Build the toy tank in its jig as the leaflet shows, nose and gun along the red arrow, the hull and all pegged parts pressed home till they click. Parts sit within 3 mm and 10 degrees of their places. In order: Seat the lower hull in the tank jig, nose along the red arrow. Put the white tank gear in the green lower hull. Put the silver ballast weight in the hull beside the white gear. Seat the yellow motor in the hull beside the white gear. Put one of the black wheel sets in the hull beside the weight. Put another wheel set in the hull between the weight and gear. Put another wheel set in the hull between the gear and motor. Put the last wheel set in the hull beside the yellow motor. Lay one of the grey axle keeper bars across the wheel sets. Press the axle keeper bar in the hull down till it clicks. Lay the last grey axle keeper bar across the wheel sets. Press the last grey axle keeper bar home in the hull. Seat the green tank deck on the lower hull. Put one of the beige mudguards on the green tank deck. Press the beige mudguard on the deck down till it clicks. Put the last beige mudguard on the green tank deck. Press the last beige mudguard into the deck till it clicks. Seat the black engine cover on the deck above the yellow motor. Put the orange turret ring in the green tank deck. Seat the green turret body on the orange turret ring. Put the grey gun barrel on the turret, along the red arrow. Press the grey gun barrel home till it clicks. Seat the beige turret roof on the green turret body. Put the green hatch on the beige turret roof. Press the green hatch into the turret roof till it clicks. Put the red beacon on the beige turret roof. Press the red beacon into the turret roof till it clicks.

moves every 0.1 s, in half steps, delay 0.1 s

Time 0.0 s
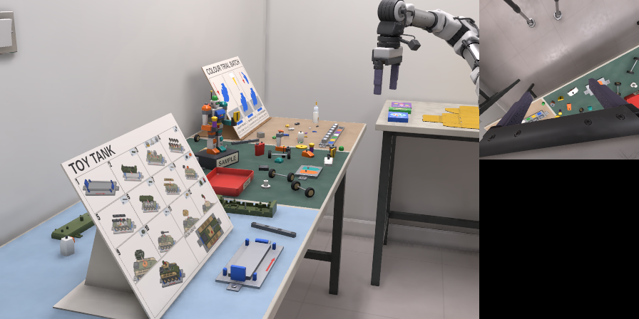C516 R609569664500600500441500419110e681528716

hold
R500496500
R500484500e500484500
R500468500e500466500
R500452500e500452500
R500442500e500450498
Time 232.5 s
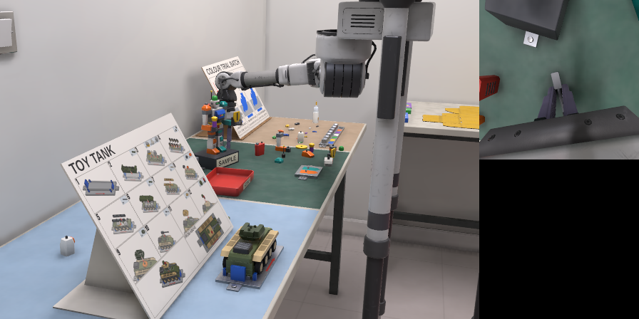C516 R487628718498598480401500511014e563556682

R496402513
R482380499
R464378477498502500500
R444388447
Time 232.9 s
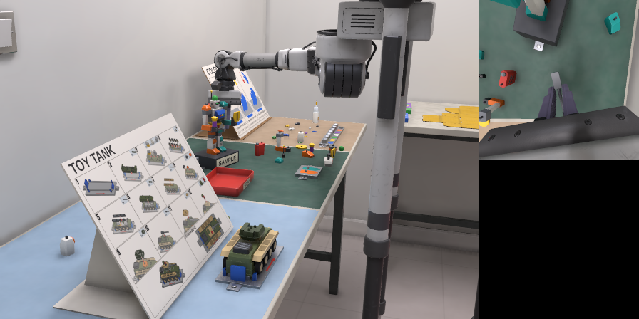C516 R484608719498598480401500511014e563547683

R431404427500502500500
R423416414500502500500
R420420410
R420422410498502500500
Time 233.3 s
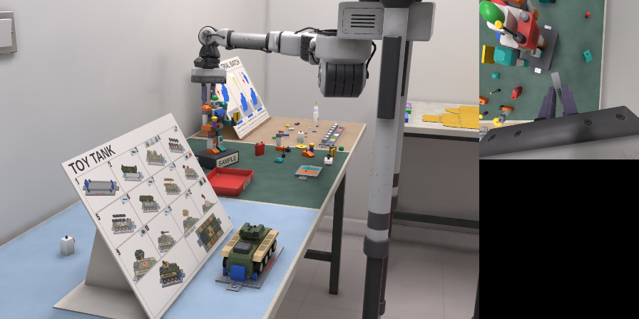C516 R471589704498598480401500513014e557536682

R418422409
R418422409500504500500
R420424408
R422424408
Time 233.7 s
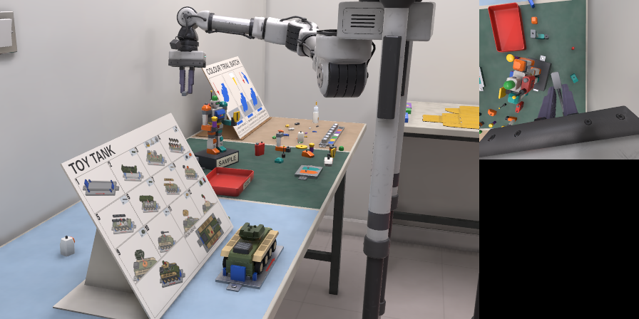C516 R455574686497598480401500515014e546528679

R426426406498502500500
R436436396498504500500
R455450383
R485476371500502500500
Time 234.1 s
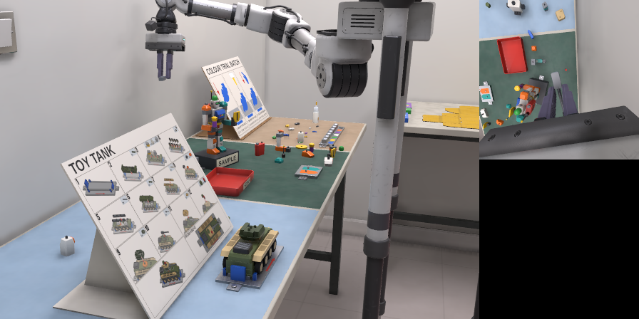C516 R441560667497598480401501517014e533521674

R513500367500504500500
R538524371e532488510
R553536377498504500500
R561542378
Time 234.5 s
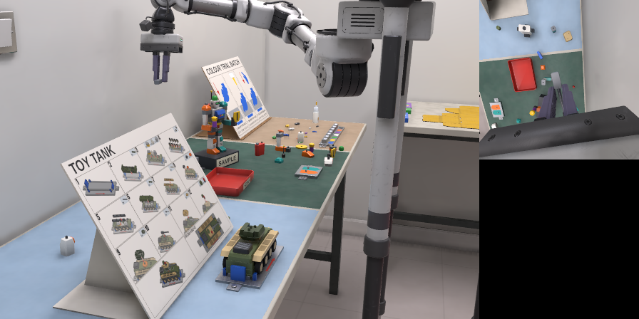C516 R445561641496598480402500519014e533517673

R563546378500504500500
R561546378
R561544378500504500500
R561544378
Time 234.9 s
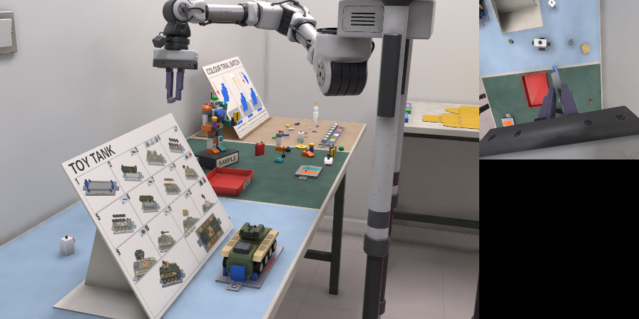C516 R457569616495598481402500521014e538516674

R561546378498504498500
R561546378e462502487
R561544378e443520486
R561544378500502500500e432516477
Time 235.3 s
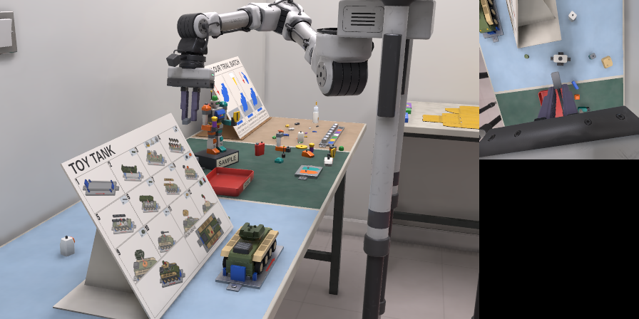C516 R469578592495598480403500523014e533514672

R559544378500504500500
R561544378500504500500e412496450
R561542376498504500500e397518442
R561542376498504500500e388518425
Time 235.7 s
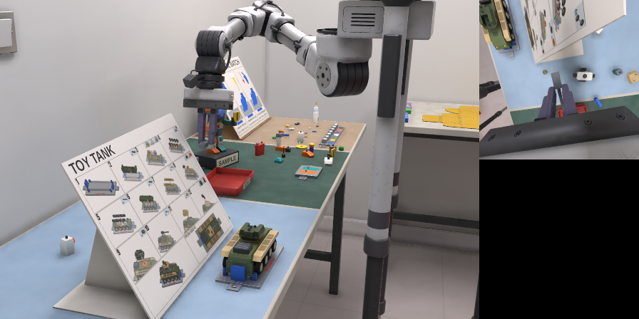C516 R482586568495598481403500525014e518515665

R559542376e389502405
R559542376500504500500e392492382
R561542376
R561542378498504500500
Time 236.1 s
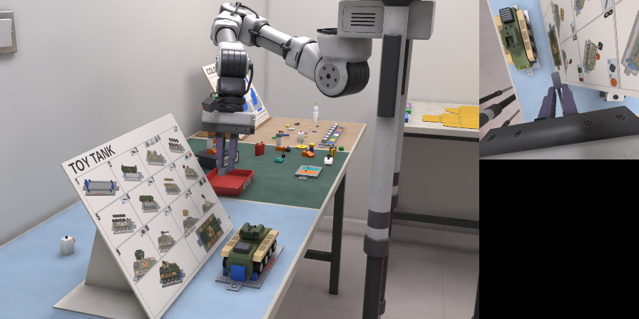C516 R494595543494598481404500528014e495517646

R558540383
R552536398498504500500
R542530415
R529524437
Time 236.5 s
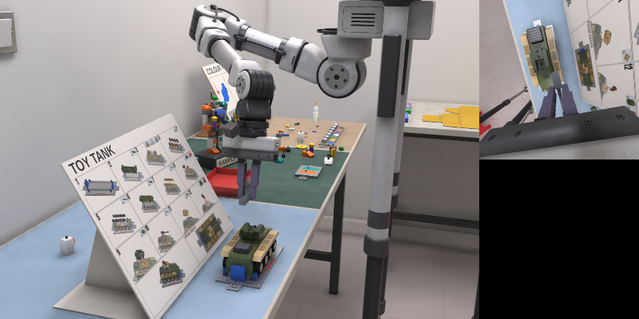C516 R505603522494598480404500530014e479518617

R520520457
R509518477
R503514490
R500508498
